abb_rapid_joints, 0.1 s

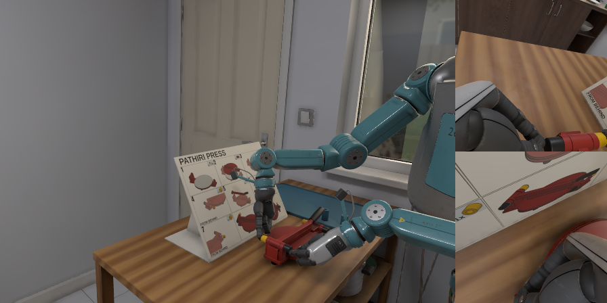R joints 39 12 -11 54 41 -91 123, 538 -190 60, 29 80 -53, -44 -38 -81, 0, tips 17 41 124, 17 49 125, 7 45 63. L joints 27 3 -64 78 -17 -52 143, 475 -94 59, 36 -76 -54, -73 -59 34, 0, tips 11 -44 123, 18 -50 125, 6 -45 63. Torso joints 460. Base. Camera 784 576 466, -18 -96 -21, -98 17 4
T_ROB_R: MoveAbsJ [39.5,12.2,-11.4,53.6,40.8,-90.6,123.4], vmax, fine, tool0;
T_ROB_R: g_MoveTo 0.0;
T_ROB_R: Set_thumb [16.8,40.5,124.4];
T_ROB_R: Set_index [16.9,49.5,125.0];
T_ROB_R: Set_middle [6.7,44.7,62.8];
T_ROB_L: MoveAbsJ [26.9,3.1,-64.3,77.6,-16.9,-51.8,143.2], vmax, fine, tool0;
T_ROB_L: g_MoveTo 0.0;
T_ROB_L: Set_thumb [10.7,-44.4,123.4];
T_ROB_L: Set_index [17.9,-50.3,125.3];
T_ROB_L: Set_middle [6.1,-44.6,63.2];
Set_torso [459.9];
Set_base [0.0,0.0,0.0];

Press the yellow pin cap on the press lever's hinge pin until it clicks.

T_ROB_R: MoveAbsJ [40.3,12.4,-11.3,52.0,40.9,-90.3,122.6], vmax, fine, tool0;
T_ROB_R: Set_thumb [17.6,60.2,116.5];
T_ROB_R: Set_index [19.9,30.4,117.0];
T_ROB_R: Set_middle [6.7,44.7,63.2];
T_ROB_L: MoveAbsJ [26.4,3.8,-64.2,78.6,-17.0,-51.9,143.1], vmax, fine, tool0;
T_ROB_L: Set_thumb [16.5,-60.5,117.2];
T_ROB_L: Set_index [20.0,-33.5,118.0];
T_ROB_L: Set_middle [6.0,-44.3,63.4];
